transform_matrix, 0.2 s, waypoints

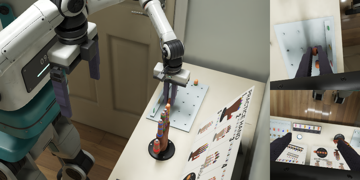R 360 -139 477, 0 0 -100, 0 100 0, 128. L 453 310 52, 0 0 -100, -100 1 0, 15. Base. Camera 729 -650 1094, -29 65 -70, 92 40 -1
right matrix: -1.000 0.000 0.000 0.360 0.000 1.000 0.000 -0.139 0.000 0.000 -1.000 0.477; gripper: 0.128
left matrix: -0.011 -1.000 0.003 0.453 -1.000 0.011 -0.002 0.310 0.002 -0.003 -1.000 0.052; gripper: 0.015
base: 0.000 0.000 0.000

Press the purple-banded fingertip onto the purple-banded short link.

left matrix: -0.012 -1.000 0.001 0.456 -1.000 0.012 -0.001 0.293 0.001 -0.001 -1.000 0.095; gripper: 0.000
